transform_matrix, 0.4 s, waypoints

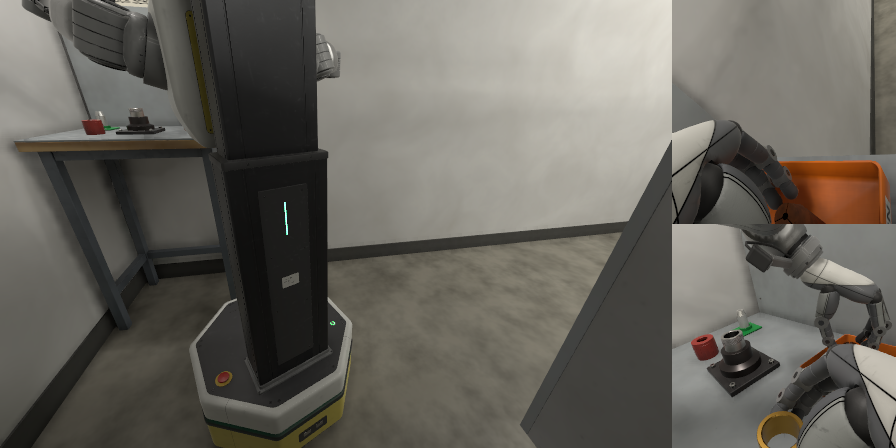R 499 21 969, -12 69 -72, 99 17 0, 33, tips 15 27 133, 26 75 135, 8 77 135, -11 47 60. L 697 -5 947, -1 0 -100, -28 96 0, 34, tips 14 -24 134, 25 -73 136, 6 -74 135, -11 -69 131. Base. Camera -693 218 1022, 74 -51 -43, -56 -83 1
right matrix: -0.122 0.986 -0.116 0.499 0.707 0.168 0.687 0.021 0.697 0.002 -0.717 0.969; gripper: 0.033; thumb: 0.015 0.027 0.133; index: 0.026 0.075 0.135; middle: 0.008 0.077 0.135; ring: -0.011 0.047 0.060
left matrix: -0.960 -0.279 -0.008 0.697 -0.279 0.960 0.002 -0.005 0.007 0.004 -1.000 0.947; gripper: 0.034; thumb: 0.014 -0.024 0.134; index: 0.025 -0.073 0.136; middle: 0.006 -0.074 0.135; ring: -0.011 -0.069 0.131
base: 0.000 0.000 0.000

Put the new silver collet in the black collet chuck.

right matrix: -0.117 0.986 -0.119 0.498 0.710 0.167 0.684 0.020 0.694 -0.005 -0.720 0.969; gripper: 0.019; thumb: 0.015 0.059 0.122; index: 0.023 0.060 0.131; middle: 0.006 0.058 0.129
left matrix: -0.850 -0.526 0.002 0.722 -0.526 0.850 0.002 0.050 -0.003 0.000 -1.000 1.007; gripper: 0.063; thumb: 0.012 -0.009 0.134; index: 0.025 -0.091 0.136; middle: 0.006 -0.091 0.135; ring: -0.011 -0.092 0.131
